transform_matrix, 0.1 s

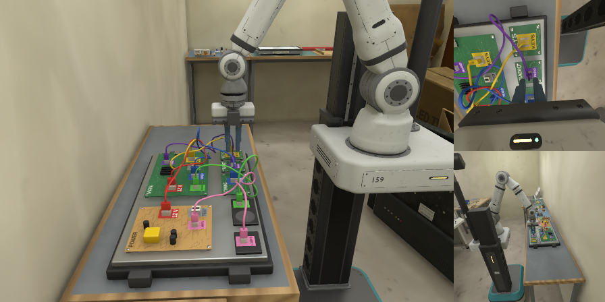R 31 -394 105, 0 1 -100, 1 100 1, 15. Base. Camera 873 -448 468, -91 4 -41, 5 100 -1
matrix: -1.000 0.012 0.001 0.031 0.012 1.000 0.005 -0.394 -0.001 0.005 -1.000 0.105; gripper: 0.015
base: 0.000 0.000 0.000

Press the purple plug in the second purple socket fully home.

matrix: -1.000 0.011 0.001 0.031 0.011 1.000 0.005 -0.394 -0.001 0.005 -1.000 0.105; gripper: 0.008
